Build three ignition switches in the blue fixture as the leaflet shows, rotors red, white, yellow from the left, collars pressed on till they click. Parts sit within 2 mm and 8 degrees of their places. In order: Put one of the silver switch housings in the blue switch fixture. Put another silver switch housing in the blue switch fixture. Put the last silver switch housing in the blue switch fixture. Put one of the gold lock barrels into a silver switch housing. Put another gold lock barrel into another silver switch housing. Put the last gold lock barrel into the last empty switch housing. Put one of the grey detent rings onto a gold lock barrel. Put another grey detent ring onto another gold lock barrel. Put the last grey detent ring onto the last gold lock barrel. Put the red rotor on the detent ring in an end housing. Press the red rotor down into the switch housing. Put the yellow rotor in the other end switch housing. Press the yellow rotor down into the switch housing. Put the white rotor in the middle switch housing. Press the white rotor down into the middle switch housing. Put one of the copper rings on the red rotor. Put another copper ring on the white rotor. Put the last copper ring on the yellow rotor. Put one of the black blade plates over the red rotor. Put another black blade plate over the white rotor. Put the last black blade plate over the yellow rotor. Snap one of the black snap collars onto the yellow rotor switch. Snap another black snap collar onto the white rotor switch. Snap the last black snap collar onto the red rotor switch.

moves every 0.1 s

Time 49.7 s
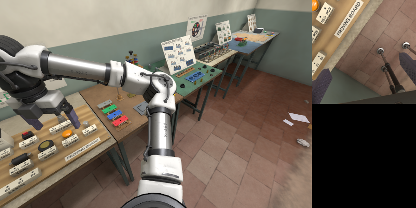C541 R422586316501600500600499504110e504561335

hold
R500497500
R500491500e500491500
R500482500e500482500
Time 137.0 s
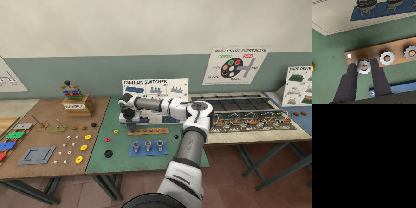C541 R464664372500600500600500506023e541584328

R508475477e520488490
R513483464
R517491455
R517495452
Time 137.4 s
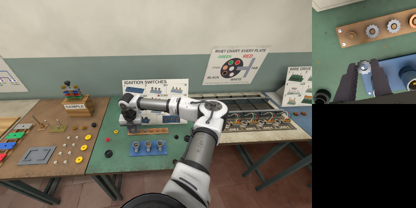C541 R469656359500600501600500506023e550579322

R515498458
R511499469
R506500483499501500500
hold
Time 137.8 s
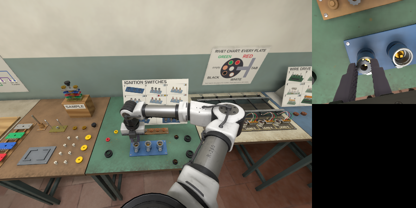C541 R473655346500600500600500505023e557577317

hold
hold
R501507497
R501514493
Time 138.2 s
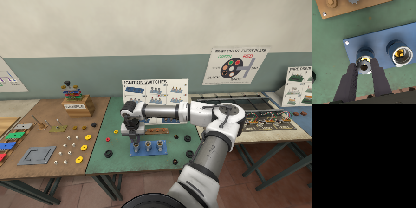C541 R474655346500600500600500505023e557578317

R501513494501501500500
R500507498501501500510
hold
hold
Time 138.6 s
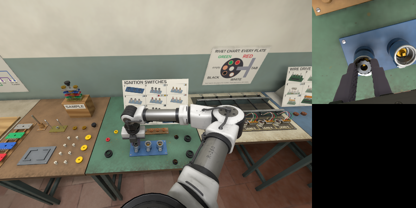C541 R474660344500600500600500504028e558580317

hold
hold
hold
R500494506
R500488515
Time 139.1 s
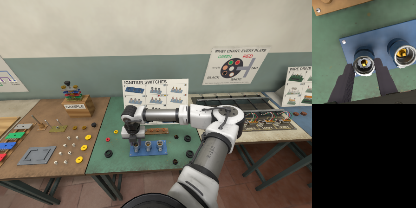C541 R474660344500600500600500504033e558579317

R500489528500499500497
R500496540
R500500548
R500500550500499500500
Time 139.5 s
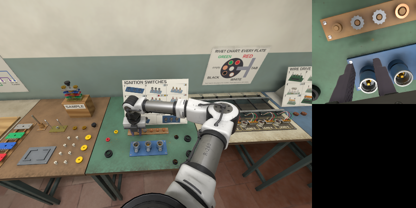C541 R474657359500600500600500505030e553579320

R501499543
R501499532
R500500517
hold
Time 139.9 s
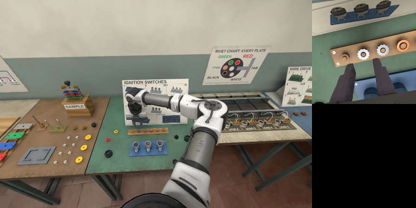C541 R474656373500600500600500505030e548579324

hold
hold
R500514500
R500526500e498517501
